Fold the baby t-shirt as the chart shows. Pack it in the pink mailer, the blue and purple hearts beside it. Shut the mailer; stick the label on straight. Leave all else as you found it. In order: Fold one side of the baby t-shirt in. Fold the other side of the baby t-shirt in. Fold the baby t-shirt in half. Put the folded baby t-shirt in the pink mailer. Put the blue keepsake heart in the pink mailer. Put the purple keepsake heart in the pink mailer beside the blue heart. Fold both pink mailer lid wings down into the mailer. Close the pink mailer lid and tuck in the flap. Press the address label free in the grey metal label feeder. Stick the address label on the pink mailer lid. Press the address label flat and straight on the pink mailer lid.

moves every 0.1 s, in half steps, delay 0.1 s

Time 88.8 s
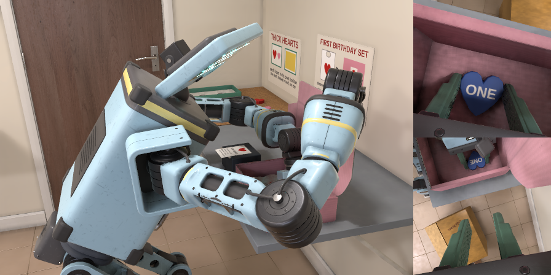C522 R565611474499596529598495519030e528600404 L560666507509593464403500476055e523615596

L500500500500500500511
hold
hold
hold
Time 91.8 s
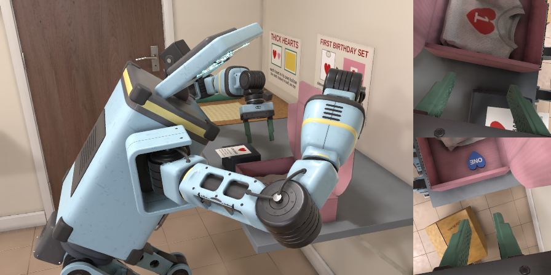C522 R565611474499596529598495519030e528600404 L537636576509589455402500480069e487607657

L522508592490506500500
L538512589488506500500
L549516575487506498500
L558518555489506498500e511510494
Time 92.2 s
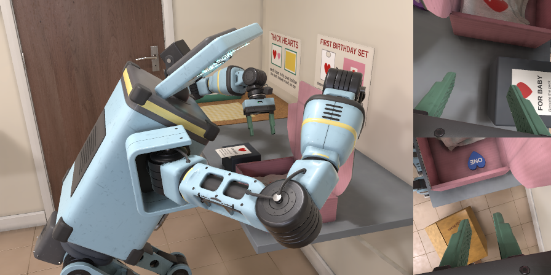C522 R565611474499596529598495519030e528600404 L543638596508584446401500485069e475611663

L570522531489506498500
L581524513487506498500
L590530503487506498500
L593534496487506498500
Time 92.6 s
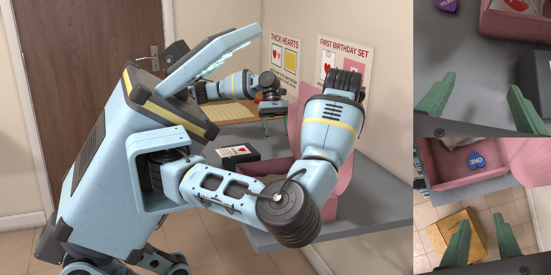C522 R565611474500596528598495519030e528600404 L559643602506578438401500490069e482615659

L583534488487504498500
L570532480490504500500e560512447
L555530466494502499500e549508453
L544526450496500499500e539512457
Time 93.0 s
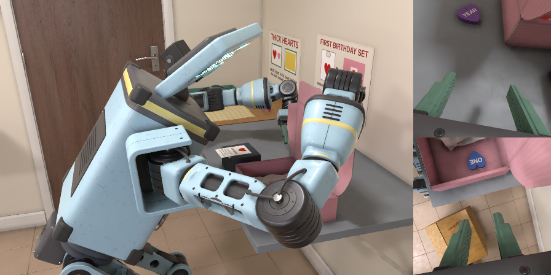C522 R565611474499596528598495519030e528600405 L576650600504572431400499494069e497619647

L538526435e537512457
L536524423498500498500e537510453
L533520419e536510451
L527518422498500498500e527508457
